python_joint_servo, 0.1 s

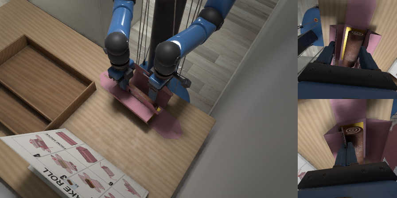R joints -3 -4 112 6 -103 -50, 424 -177 968, 8 10 -99, -81 58 -1, 5. L joints -34 17 93 0 -110 -92, 458 -38 1005, 0 -1 -100, 81 -59 0, 66. Torso joints 825. Base. Camera 883 -102 1722, -47 4 -88, -7 99 8
right.servo_j([-0.052, -0.066, 1.956, 0.096, -1.802, -0.869])
right.gripper.move(0.005)
left.servo_j([-0.589, 0.305, 1.617, 0.007, -1.922, -1.609])
left.gripper.move(0.066)
torso.move(0.825)
base.move(0.000, 0.000, 0.000)

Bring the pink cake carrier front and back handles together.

right.servo_j([-0.047, -0.066, 1.950, 0.102, -1.802, -0.872])
right.gripper.move(0.000)
left.servo_j([-0.589, 0.344, 1.560, 0.007, -1.904, -1.608])
